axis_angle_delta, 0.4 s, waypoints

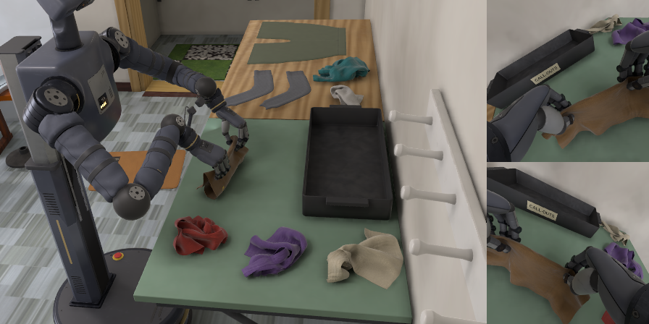R 456 -3 79, 4 24 -97, 99 -14 1, 0, tips 16 50 120, 21 60 125, 4 56 125, -12 53 122, -28 56 109. L 480 141 78, -3 -24 -97, -99 14 0, 0, tips 16 -43 122, 21 -58 126, 4 -59 125, -12 -60 121, -28 -56 110. Base. Camera 801 -1345 1019, -16 82 -55, 99 15 -6

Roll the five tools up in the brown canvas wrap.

right position: 0.0 0.0 1.5; rotation: -0.19 0.80 -0.56 0.6; gripper: 0.0; thumb: 0.4 2.4 -1.4; index: -0.1 -2.1 -0.9; middle: 0.1 -0.9 -0.4; ring: 0.0 0.0 0.0; little: 0.0 0.0 0.0
left position: 0.0 0.1 1.9; rotation: -0.22 -0.97 0.11 0.1; gripper: 0.0; thumb: 0.4 -3.1 -1.8; index: -0.2 2.2 -0.9; middle: 0.0 1.0 -0.4; ring: 0.0 0.3 -0.1; little: 0.0 0.0 0.0
base: 0.0 0.0 0.0
